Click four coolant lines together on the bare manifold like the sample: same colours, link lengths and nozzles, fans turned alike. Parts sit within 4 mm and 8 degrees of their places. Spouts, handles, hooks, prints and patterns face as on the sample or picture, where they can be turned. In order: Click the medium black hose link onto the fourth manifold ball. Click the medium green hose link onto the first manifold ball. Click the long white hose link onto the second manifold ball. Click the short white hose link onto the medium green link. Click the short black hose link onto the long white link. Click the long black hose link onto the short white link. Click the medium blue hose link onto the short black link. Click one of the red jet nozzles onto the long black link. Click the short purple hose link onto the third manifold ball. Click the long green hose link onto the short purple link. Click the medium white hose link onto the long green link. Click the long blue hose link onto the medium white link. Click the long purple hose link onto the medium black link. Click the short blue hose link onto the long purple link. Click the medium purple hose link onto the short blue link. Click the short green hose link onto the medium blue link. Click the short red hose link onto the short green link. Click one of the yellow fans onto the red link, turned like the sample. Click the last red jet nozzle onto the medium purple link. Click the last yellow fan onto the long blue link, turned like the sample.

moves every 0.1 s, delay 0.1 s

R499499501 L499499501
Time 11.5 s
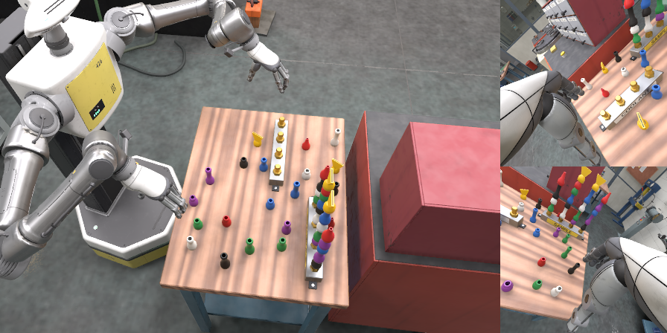C556 R437731378500600500594500466104t509490633i525612635m507613635r489613631e352712333 L511738495500600500406500534103t509510633i525388635m506387635r489387631e467719586

B504497494
B514489479
B525480462
B531474452
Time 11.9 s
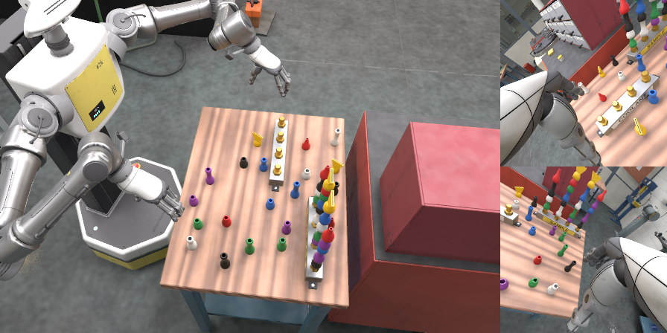C556 R434730373500600499593500462104t509490633i525612635m507613635r489613631e350713331 L513738487500600499407500538103t509510633i525388635m506387635r489387631e471719581

B530475452
B523481464
B511491482
hold
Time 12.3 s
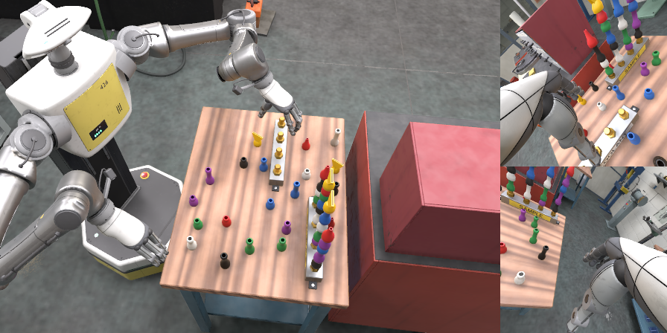C556 R427733346500600501588501452104t509490633i525612635m507613635r489613631e336712318 L518739450500600501413499548103t509510633i525388635m506387635r489387631e489719550

hold
hold
hold
hold
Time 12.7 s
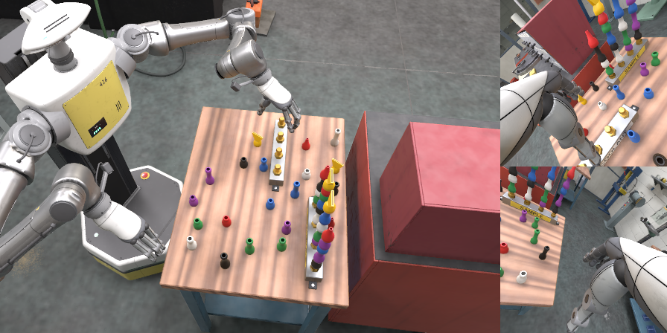C556 R426731349500600500587500452104t509490633i525612635m507613635r489613631e335712317 L518738453500600500413500548103t509510633i525388635m506387635r489387631e489718549

hold
hold
hold
hold
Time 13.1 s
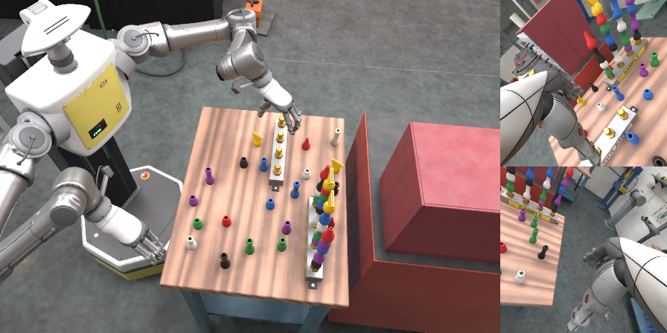C556 R426731348500600500587500452104t509490633i525612635m507613635r489613631e335712317 L518738452500600500413500549103t509510633i525388635m506387635r489387631e489718548

hold
hold
Lr500509501
Lr499540495
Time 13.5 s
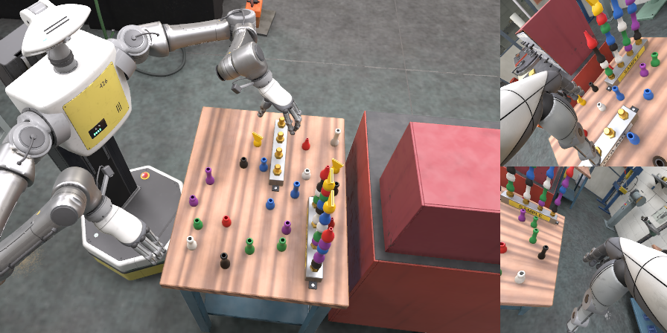C556 R426731348500600500587500452104t509490633i525612635m507613635r489613631e335712317 L518738452500600500413500549103t509510633i525388635m506387635r489387631e489719549

Li501500500r500566467
Lr500557446
Lr502529450
Lr501506473
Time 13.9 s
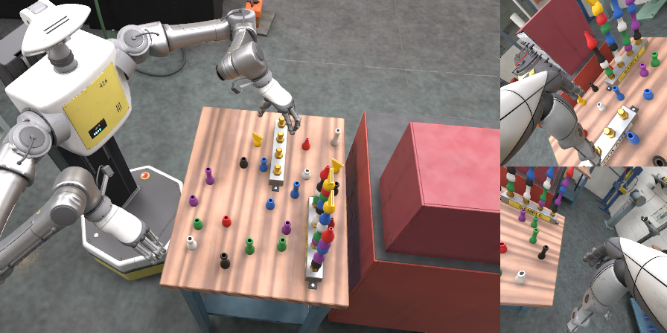C556 R426731348500600500587500452104t509490633i525612635m507613635r489613631e335712317 L518738452500600500413500549103t509510633i526388635m506387635r489456590e489719549

Lr501501492
Lr500500495
L503502498t501495501i500504501m500503500r500499496
L511507494500501500500t501491501i500508501m500507500
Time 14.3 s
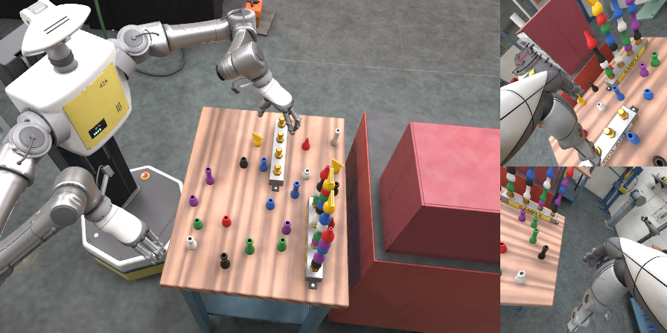C556 R426731348500600500587500452104t509490633i525612635m507613635r489613631e335712317 L518738452500600500413500549103t509510633i526388635m506387635r489457573e489719549

L520513488500502500500t502489500i500510500m500510500
L529519483500503500500t502490500i500510500m500511500
L534523480500504499500t502491500i500509499m500511500
L537525479499504499500t502490500i500510500m500511500
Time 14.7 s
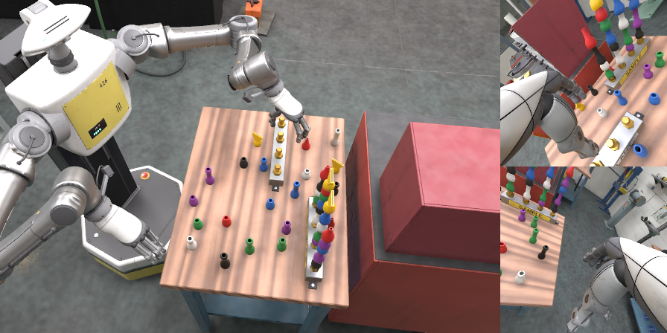C556 R426731348500600500587500452104t509490633i525612635m507613635r489613631e335712317 L528744446499600501414499551081t511497634i526400636m506399635r489456571e491722544

L538526478499504499500t502489500i500511500m500511500
L538527477499504499500t502489500i500511500m500511500
L539527477500503499500t502490500i500511500m500511500
L539526478500503499500t500498500i500501500m500502500
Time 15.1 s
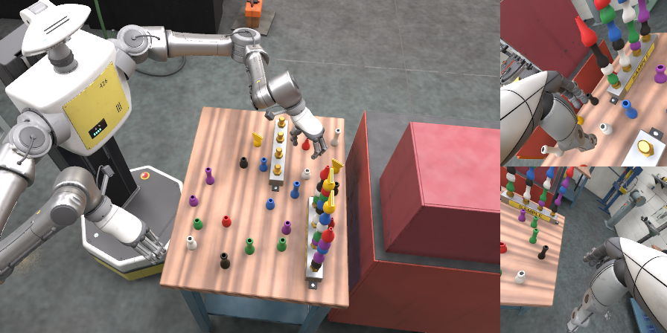C556 R426731348500600500587500452104t509490633i525612635m507613635r489613631e335712317 L544756436499600501417499556055t513485634i526414635m506413635r489456571e492728533

L538527478499504498500t501485498i499507499m500507498r500500498
L537527478499504498500t500501500i500502500m500502500r500501500
L535526479499503499500t500498500i500504500m500504500r500500501e500504460
L531524481499503499500t500494500i500504500m500503500r500500501e499501461
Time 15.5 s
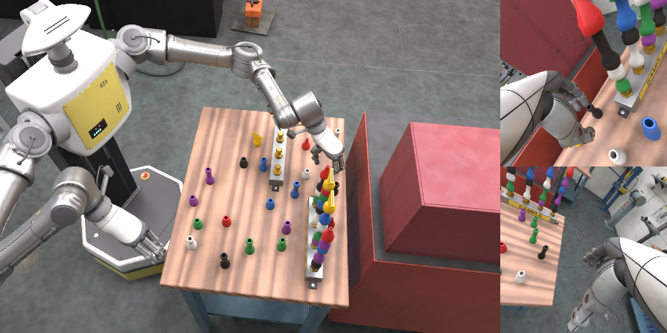C556 R426731348500600500587500452104t509490633i525612635m507613635r489613631e335712317 L560767427499600501421499561041t514477633i525419635m506419635r489457571e493731519

L525520486499503498500t502479496i499510499m500509498r500500497
L517516491t500501500i500501500m501500500r500500499
L510510495i501497500r500500501
Lr500500502
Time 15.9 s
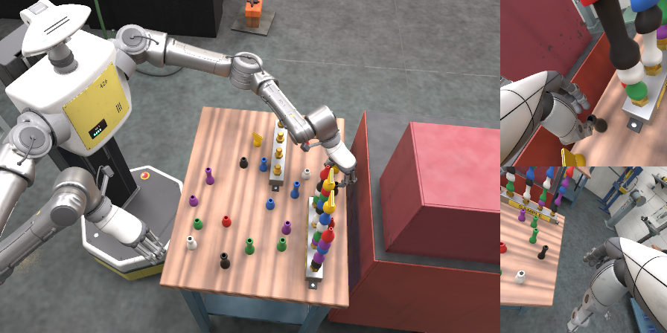C556 R426731348500600500587500452104t509490633i525612635m507613635r489613631e335712317 L569775421499600500423499563029t515469633i525425635m507423634r489457570e493732506

Lm500499501
Li500499500
hold
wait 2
L499499502
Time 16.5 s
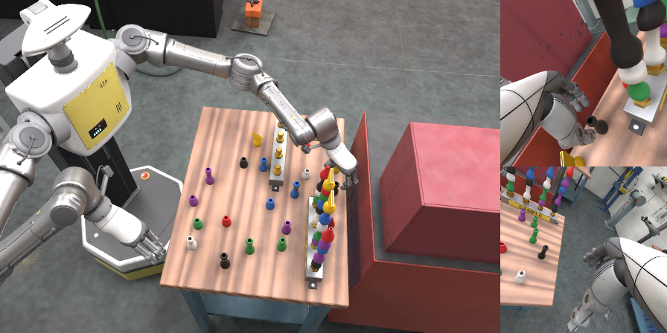C556 R426731348500600500587500452104t509490633i525612635m507613635r489613631e335712317 L570776420500600500422500563041t514478634i526420635m507421636r489457571e492732504

L499498502
hold
hold
hold
L500516501500501500500
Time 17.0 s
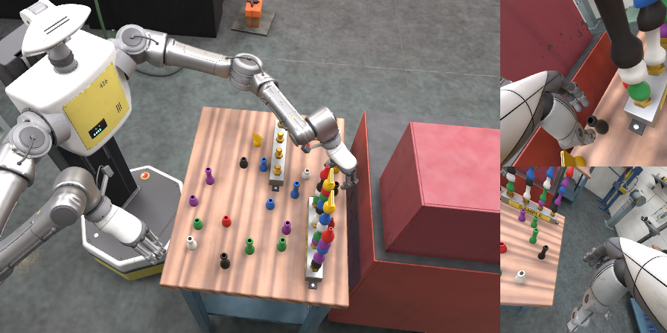C556 R426731348500600500587500452104t509490633i525612635m507613635r489613631e335712317 L570776421500600500422500563041t514478634i526420635m507421636r489457571e492732504

L501532501
L501539501
L500533501t500499500i500501500m500502499
L498521502t501496501i500504501m500505500
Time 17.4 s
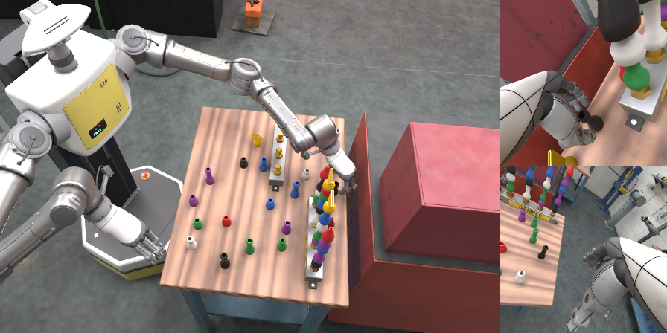C556 R426731348500600500587500452104t509490633i525612635m507613635r489613631e335712317 L570786421500600500423500564041t514478634i526420635m507421636r489457571e491737502

L498508502i500504500m500505500
L499501501t501496500i500505500m500504500
Lt501495500i500506500m500505500
L499499501t501495500m500505500
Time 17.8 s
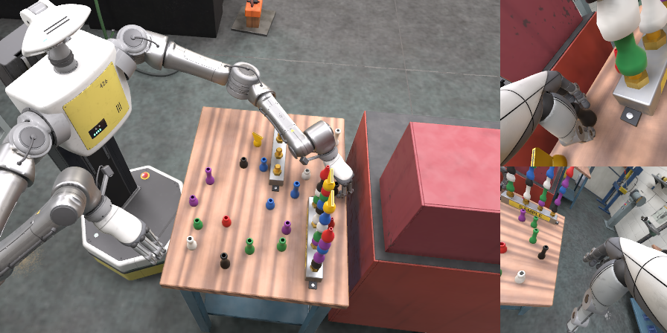C556 R426731348500600500587500452104t509490633i525612635m507613635r489613631e335712317 L570792421500600500423500564033t514475635i526424635m507426635r489457571e490740502

Lt501496500i500505500m500505500
Lt500500499i500506500m500502500
Lt500498500i500502500
Lt501492498i499503499m500503499r500500499
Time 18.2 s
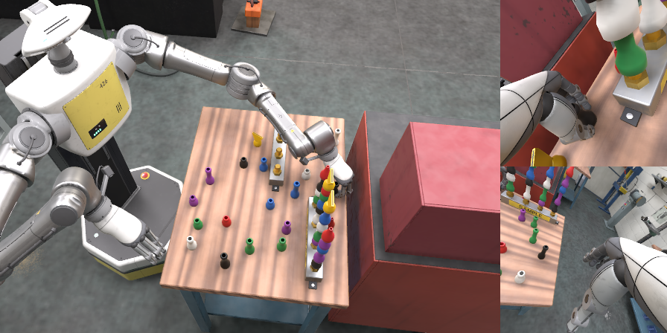C556 R426731348500600500587500452104t509490633i525612635m507613635r489613631e335712317 L570792421500600500423500564026t515472635i526430636m507430636r489457571e490740502

Lt501485497i499504498m499505498r500500497
Lt501488497
L498498501t501489498r500500497
L492491503t501490498i499506499m500506498r500500497
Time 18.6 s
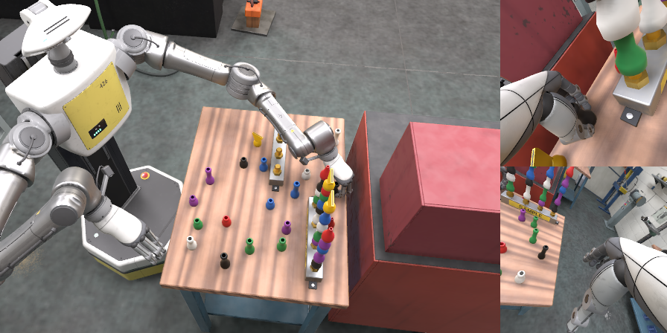C556 R426731348500600500587500452104t509490633i525612635m507613635r489613631e335712317 L570792421500600500423500564024t515470634i526430635m506430635r489457569e490740502

L485483506t501490498r500500497
L475477509t501489497r500500497
L466474511t501487497i499506498m500506498r500499497e503497532
L460473513t501486496i499507497m500507497r500499497e502495535
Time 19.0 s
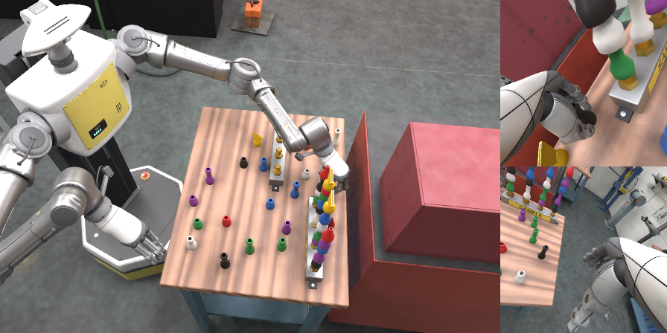C556 R426731348500600500587500452104t509490633i525612635m507613635r489613631e335712317 L565787422501600500423501564024t515470634i526430636m507430635r489457565e491740510

L457473514t501485496r500499497e501494533
L455475514t501485496i499507498
L454476514t501485496r500499498
L453478515t501485496
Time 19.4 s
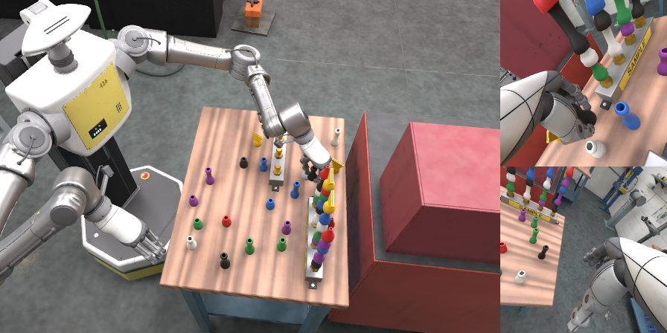C556 R426731348500600500587500452104t509490633i525612635m507613635r489613631e335712317 L548776427501600500423501564023t515470634i526430635m507431635r489456562e491738525

L454479515t501485496r500498499
L457484514t501485496
L462490512t500485496
L472499508t500485496
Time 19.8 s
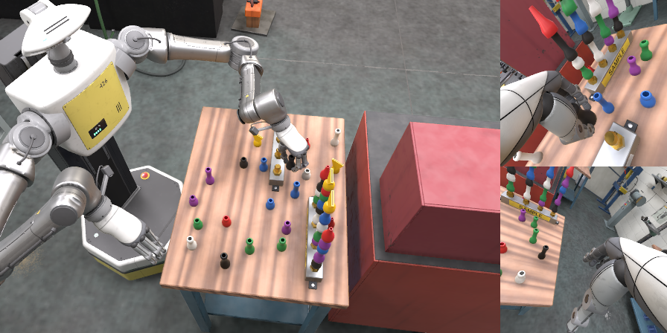C556 R426731348500600500587500452104t509490633i525612635m507613635r489613631e335712317 L529768433501600499423501564023t515470634i526430635m507431635r489454560e490738535

L482505505t500485496
L492505503t500485496
L497502502t500485496
Lt500485496
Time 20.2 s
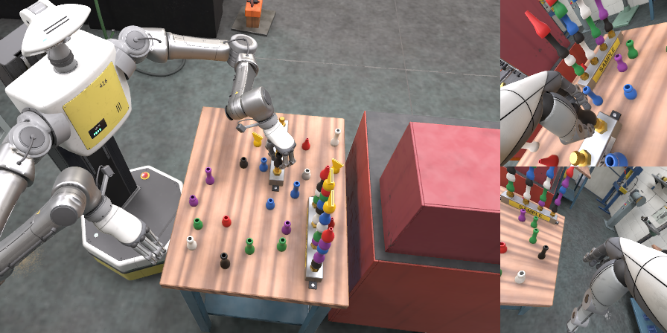C556 R426731348500600500587500452104t509490633i525612635m507613635r489613631e335712317 L521769435501600500423500564023t515470634i526430635m507431635r489453560e489739538

Lt500485496
Lt501482495i498509498m500509497
L499502500501500500500t502471490i498515496m499514495r500500501
L499506500t503466486i497517494m499516493
L499510500501500500500t503465486i497518494m499517493r499500500
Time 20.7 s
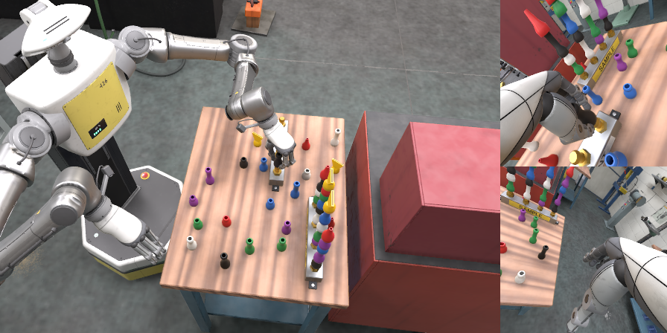C556 R426731348500600500587500452104t509490633i525612635m507613635r489613631e335712317 L521769435500600501423500564022t515470634i526431636m507431635r489453561e489739538

L499512501t503465486m500517492r500500499
L499514501t503466486e498506501
L499516501t503465486e498506500
L499515501t503465486
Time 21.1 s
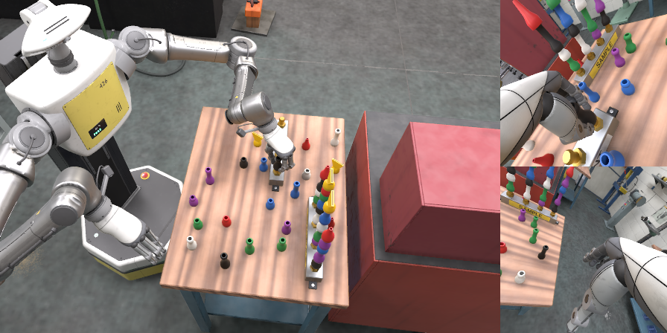C556 R426731348500600500587500452104t509490633i525612635m507613635r489613631e335712317 L521774435500600501423499564022t515469634i525431636m507431635r489453560e488741538

L499517501t504465486
L499510501t504465486
L499502501t504465486
L499501501t504465486
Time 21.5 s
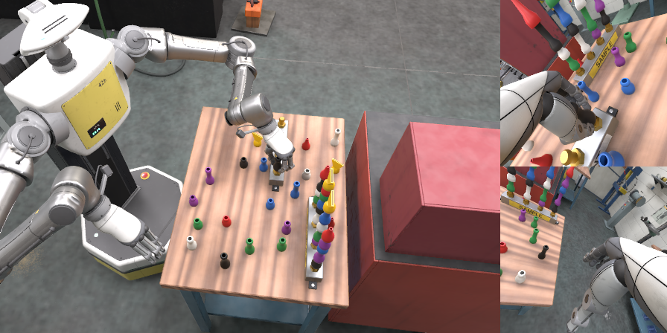C556 R426731348500600500587500452104t509490633i525612635m507613635r489613631e336713317 L521775435501600501423500564021t515469634i525431635m507431634r489453560e488742538

Lt504465486
Lt504465486
Lt504465485
L499501501t504465486
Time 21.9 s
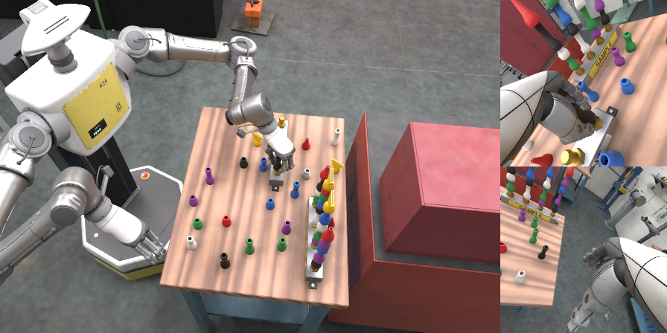C556 R426731348500600500587500452104t509490633i525612635m507613635r489613631e336713317 L521775435500600501423499564021t515469634i526431635m507431635r489453560e488741538

L499499501t504465486
L499497501t503473490i498514495m499513495
L499498501t501490498i499505499m499505499
L499499501t500501500i499500500m500500499
L499498501499500500500i500499500m500499500
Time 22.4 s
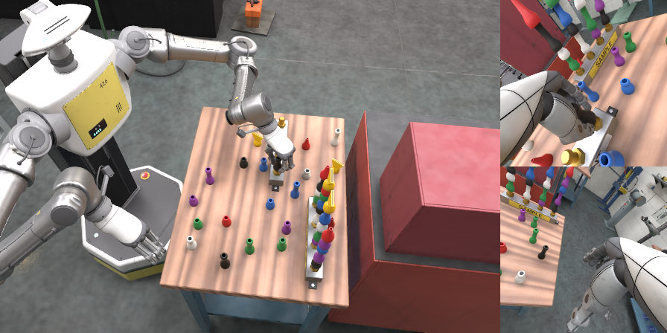C556 R426731348500600500587500452104t509490633i525612635m507613635r489613631e335712317 L521775435500600501423499564023t515470634i526431636m507431635r489453560e488741538

L499494501
L499484501499501500500t500500499i500499500m500499500
L499474500t500502499i499498499m501498499
L499466495500501500500t499506500i500493500m500494500r500501503
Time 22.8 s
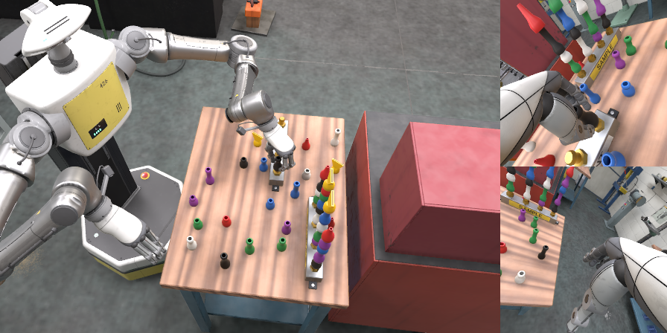C556 R426731348500600500587500452104t509490633i525612635m507613635r489613631e335712317 L521771435500600500424500564025t515471634i526429636m507429635r489453560e489740538

L499463486500502500500t499508500i500491499m500492500r500501506
L500471470500502500500t499505500i500493500r500501506
L501484455500502500500i500497500r500501506
L500495447500503500500r500501505
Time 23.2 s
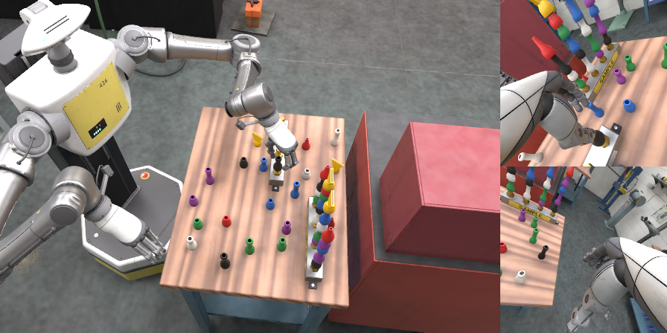C556 R426731348500600500587500451104t509490633i525612635m507613635r489613631e335712317 L521758426500600500425500566041t514478634i525420635m507421635r489455566e492733531

L500499445r500502504e503495447
L500503446499502500500
L500505447499502499500t500500501r500501501
L500509447499503499500r500500501
